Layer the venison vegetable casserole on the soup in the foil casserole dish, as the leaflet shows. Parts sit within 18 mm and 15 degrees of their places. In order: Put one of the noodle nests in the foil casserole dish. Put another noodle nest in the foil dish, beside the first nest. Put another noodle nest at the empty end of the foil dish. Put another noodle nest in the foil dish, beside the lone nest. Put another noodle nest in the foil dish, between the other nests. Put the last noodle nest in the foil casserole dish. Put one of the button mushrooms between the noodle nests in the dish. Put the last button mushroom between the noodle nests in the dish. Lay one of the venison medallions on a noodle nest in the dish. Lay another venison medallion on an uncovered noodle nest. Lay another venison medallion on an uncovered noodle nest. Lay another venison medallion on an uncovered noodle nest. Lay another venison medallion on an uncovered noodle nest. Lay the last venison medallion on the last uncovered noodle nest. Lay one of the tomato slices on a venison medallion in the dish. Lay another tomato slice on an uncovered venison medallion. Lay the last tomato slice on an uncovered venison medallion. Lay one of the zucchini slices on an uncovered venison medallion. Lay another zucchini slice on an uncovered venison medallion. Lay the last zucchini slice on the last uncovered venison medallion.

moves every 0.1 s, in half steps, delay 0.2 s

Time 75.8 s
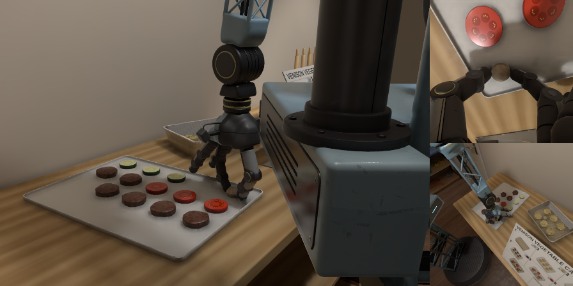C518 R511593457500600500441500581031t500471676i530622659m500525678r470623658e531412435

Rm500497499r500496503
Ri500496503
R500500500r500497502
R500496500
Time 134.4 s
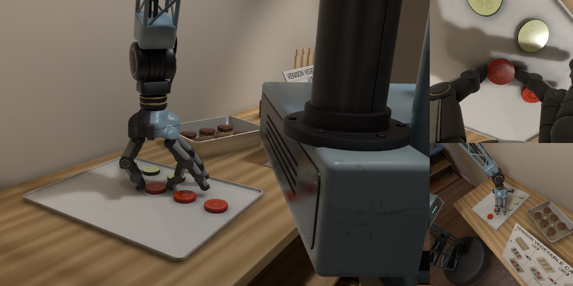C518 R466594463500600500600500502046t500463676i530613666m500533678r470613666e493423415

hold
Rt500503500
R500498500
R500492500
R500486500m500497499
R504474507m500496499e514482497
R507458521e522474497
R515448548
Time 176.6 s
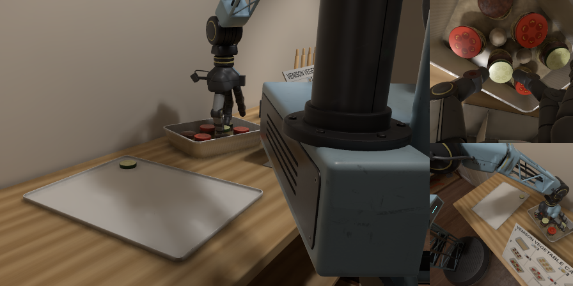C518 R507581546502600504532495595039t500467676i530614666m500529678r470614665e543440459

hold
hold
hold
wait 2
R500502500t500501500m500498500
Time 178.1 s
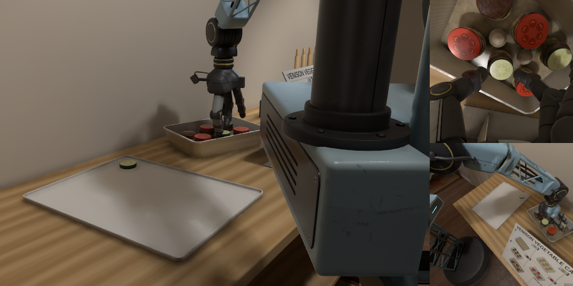C518 R507580546502600504534495594044t500465675i530614665m500532678r470615665e542441459

R418478445498534500500i500506495r500506495
R413498440498534498500
R413512442498534500500r500502498e439496473
R411516442498532500500e441500472
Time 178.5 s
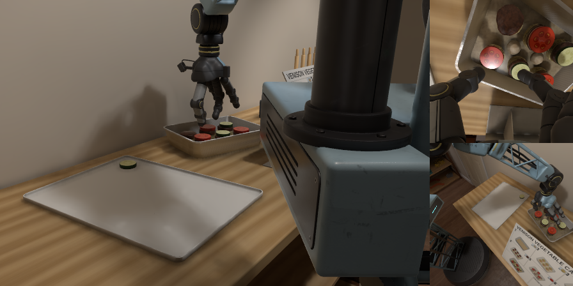C518 R494572537501600503552497585056t500460676i530623658m500539678r470623658e536433453

R413518442498532500500e439504473
R411518440498532500500e436506469
R413518440498534502500e438506469
R413518440500534502500e437508467
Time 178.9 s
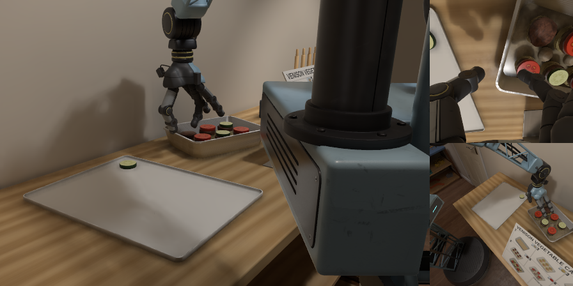C518 R476576525502600502571498571056t500459676i530624657m500539678r470624657e522433447

R415518439500532500500
R413520440498532500500
R415524441498532502500
R418530445500532502500
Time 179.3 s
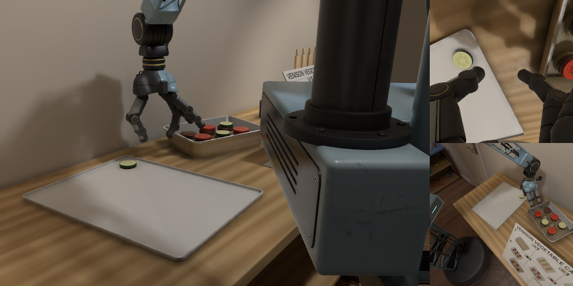C518 R458579512502600501586498552056t500459676i530624657m500539678r470624657e509435440

R437540457500528502500
R458546470500520502500
R483532487500512502500
R495510497
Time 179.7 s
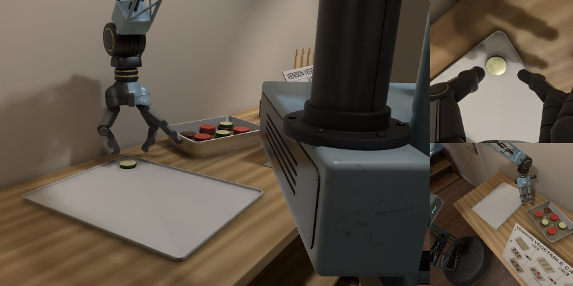C518 R443587502501600500595499532056t500459676i530624657m500539678r470624657e497440434

R500498498500500500500
hold
hold
R500512500
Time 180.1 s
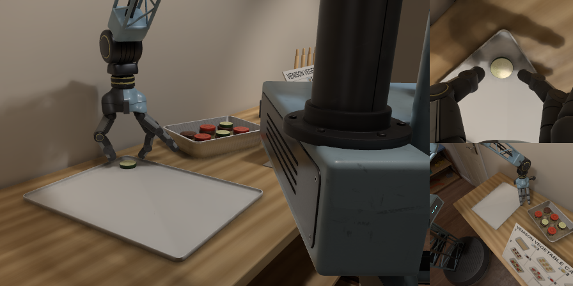C518 R442589501501600500596499529056t500459676i530624657m500539678r470624657e495442433

R500522500
R500524500
R500516502
hold
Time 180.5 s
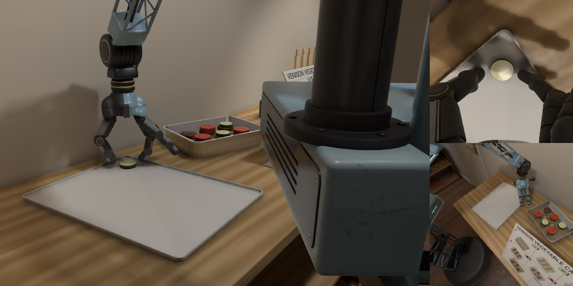C518 R442592501501600500596499529056t500459676i530624657m500539678r470624657e494444434

hold
hold
hold
hold
Rt500502500i500498502m500496499r500497502
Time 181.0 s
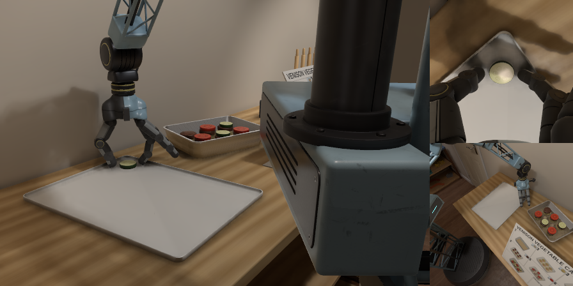C518 R442594501501600500596499529056t500459676i530624657m500539678r470624657e494446435

Ri500494505r500495504
R500502500t500502500i500494505r500495504
Rt500502500i500495504m500498500r500497503
Rt500502500i500495504m500498500r500497503
Rt500501500i500506495m500500501r500505496
R502500500t500504500m500497501r500506495
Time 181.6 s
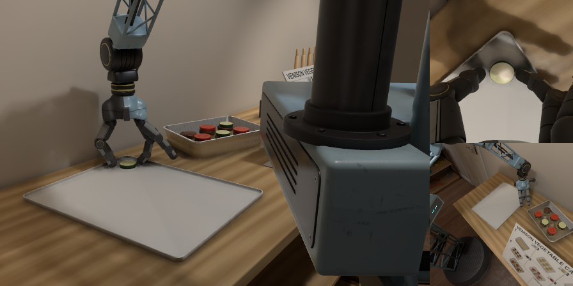C518 R441594501500600500596500529051t500461676i530619662m500535677r470619661e494446435

Rt500508500m500496500
Rt500510500m500496500
Rt500504500m500495500
Rt500499500m500500501
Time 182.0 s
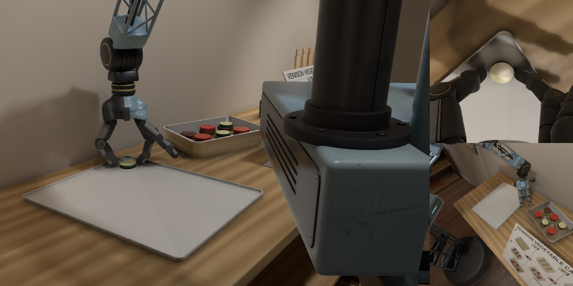C518 R442594501500600500596500529045t500464676i530624658m500533678r470624657e494445435

Rt500501500i500498502m500496499r500497502
Ri500496504m500497499r500494505
Rt500503499m500496499r500493505
Ri500497503r500495504
Ri500498502r500496504
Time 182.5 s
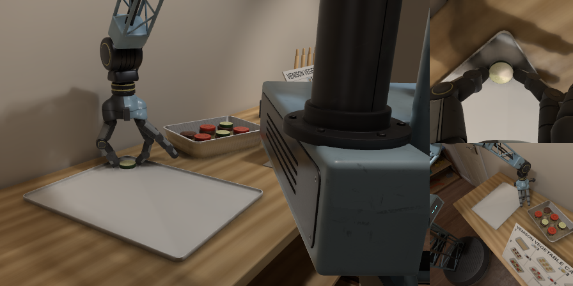C518 R442594501500600500596500529040t500467676i530623659m500530678r470622659e494445435

Rr500497503
Rt500502500i500499501r500496503
Rr500500499
Rr500499500
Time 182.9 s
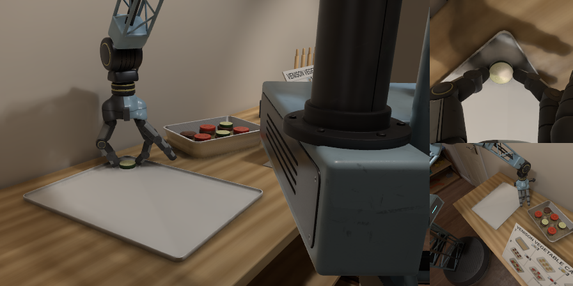C518 R442594501500600500596500529039t500468675i530619662m500530678r470616664e494445435

R500496500
R500490500
R502482502
R508464510500502500500
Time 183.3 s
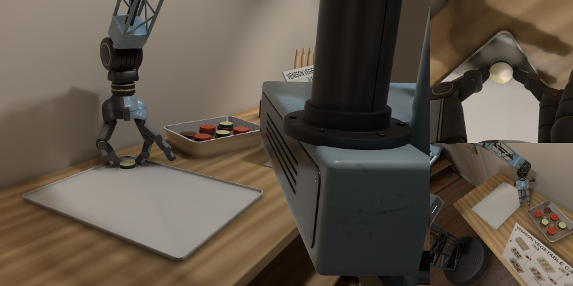C518 R442593501500600500596500529039t500468676i530619662m500530678r470614665e494445435

R518448525500506500500
R535442547500510500500
R552450566500512498500
R564462582500512498500
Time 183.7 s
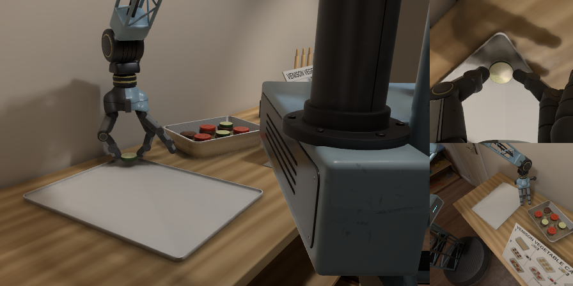C518 R443587503500600500596499528039t500467676i530619662m500530678r470614665e496441434

R566470586500512498500
R568476585500514498500
R566478586502514498500
R564480586502512498500
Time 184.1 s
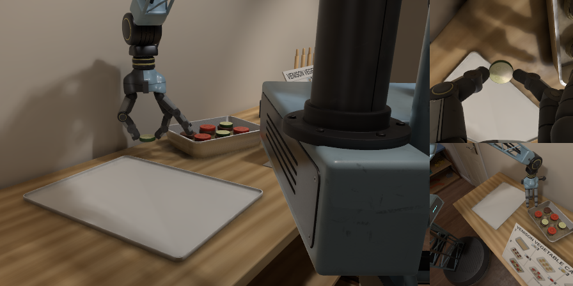C518 R455579518502600500598498519039t500467676i530619662m500530678r470614665e503440439

R566480586502512498500
R567482587500512498500
R566490584500512498500
R555510570500510500500
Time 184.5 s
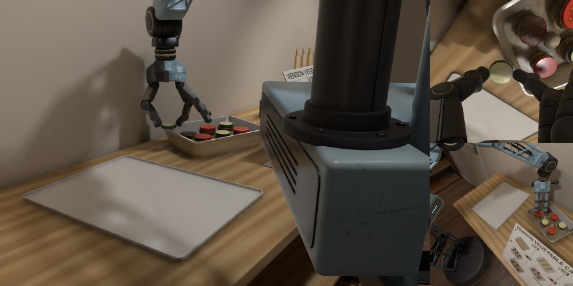C518 R468574536503600500599497510039t500467676i530619662m500530678r470614665e509445447

R540526549502508500500
R520522524
R506508509502502500500
hold
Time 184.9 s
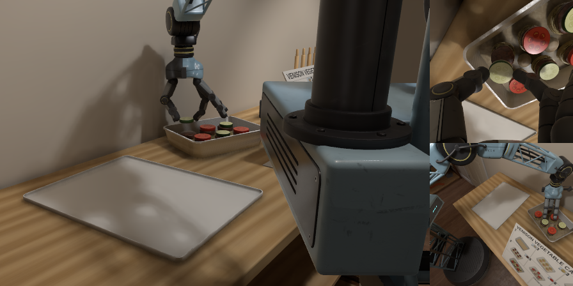C518 R478574549504600499600496503039t500467676i530619662m500530678r470614665e515455454

hold
R498520500
R498536500
R498540500
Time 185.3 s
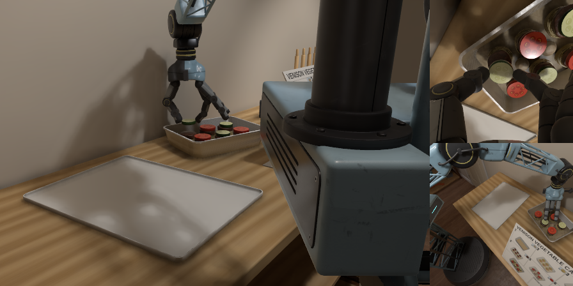C518 R480576551504600500600496502039t500467676i530619662m500530678r470614665e516456455

R500526502
R500512500
hold
hold
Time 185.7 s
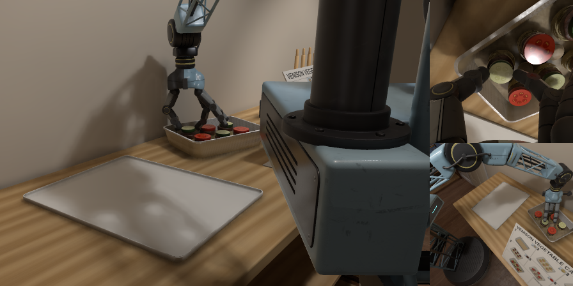C518 R480583552504600500600496502039t500467676i530619662m500530678r470614665e515461456

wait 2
R502500500
Rt500501500m500498500
R500502500t500501500m500499500
R500502500t500499500m500501500
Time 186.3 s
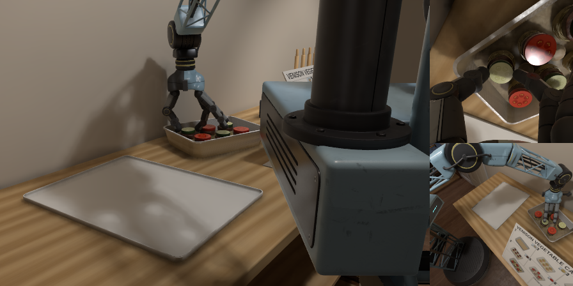C518 R480584552504600500600496502039t500467676i530619662m500530678r470614665e515461456

hold
R500496500t500498500m500501500
R500492500t500498500m500501500
R507478505t500497500i500501499m500503500r500501499
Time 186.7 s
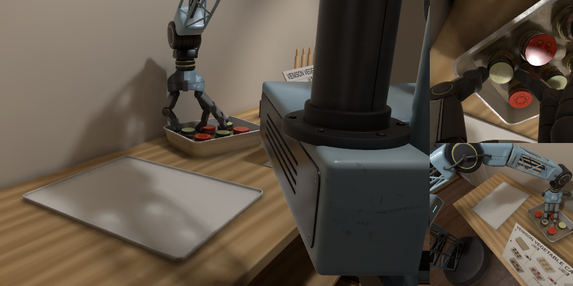C518 R480584552504600500600496502041t500467676i530619662m500531678r470614665e515461456

R520456514t500494500i500503497m500506500r500506496
R534430525500500502500t500491500i500505496m500509500r500508494
R542412532t500489500i500505496m500511500r500508494e543462509
R547402535498500502500t500488500m500511500r500505496e547462508
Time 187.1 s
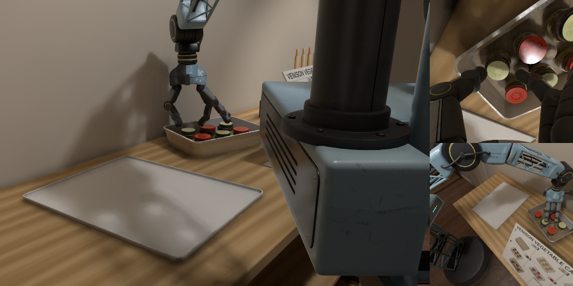C518 R482578554504600500600496502050t500462676i530618663m500535678r470618663e516459456

R547402535498500502500t500488500i500504496m500512500e543468507
R547402535499500504500t500488500m500512500r500501499e538472506
R545402535t500488500m500512500
R547410537t500490500m500509500
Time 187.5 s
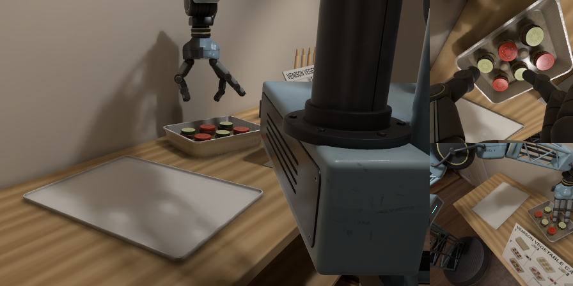C518 R491558560502600500600498502077t500449676i530623659m500549678r470624658e524451457

R540430532498500502500
R530456522
R515480511
hold
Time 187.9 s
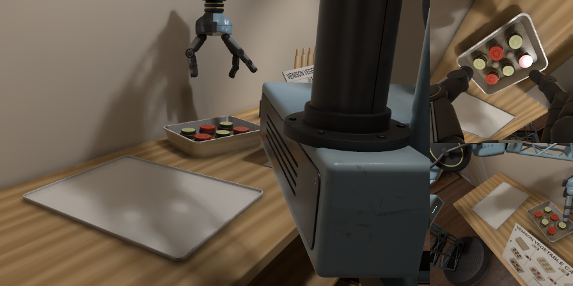C518 R500542567500600500600500502098t500439676i530624657m500559678r470624657e531448459

hold
hold
hold
hold
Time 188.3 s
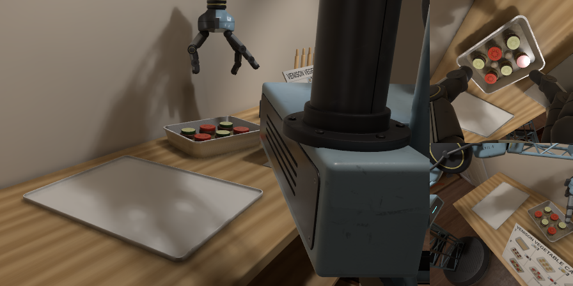C518 R500540568500600500600500502099t500438676i530624657m500560678r470624657e533448459

hold
hold
hold
hold
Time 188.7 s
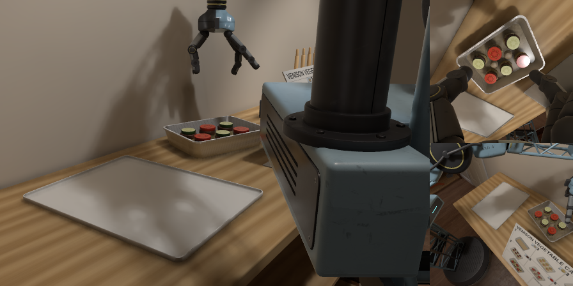C518 R501540568500600500600500502099t500438676i530624657m500560678r470624657e532448459

hold
hold
hold
hold
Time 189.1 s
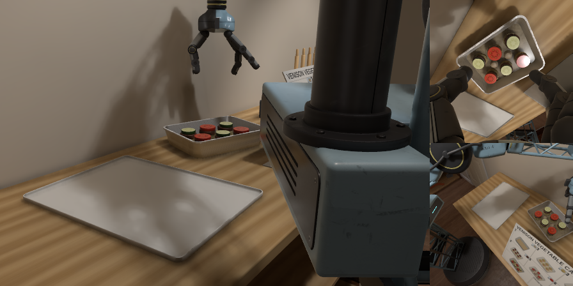C518 R501540568500600500600500502099t500438676i530624657m500560678r470624657e532448459

done
